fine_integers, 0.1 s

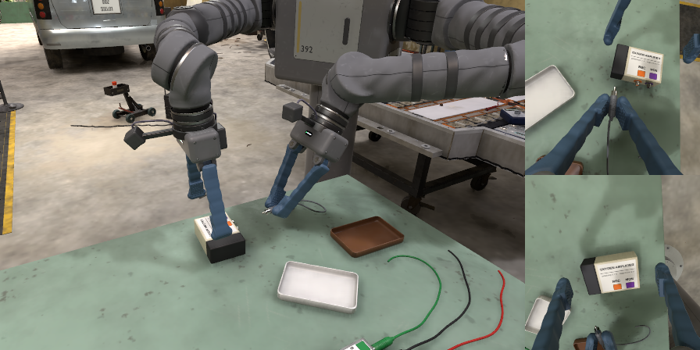R 632 40 77, -7 4 -100, -52 -85 0, 124. L 554 137 78, 48 -26 -84, -47 -88 0, 9. Camera 1050 423 438, -75 -48 -46, -55 84 1
63244,3974,7745,-30033,8411,1159,12356,55379,13674,7806,27955,-7007,8377,905

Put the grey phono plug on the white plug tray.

63185,-175,11951,-30048,8428,1231,12400,58660,19548,8198,28438,-6271,8093,0
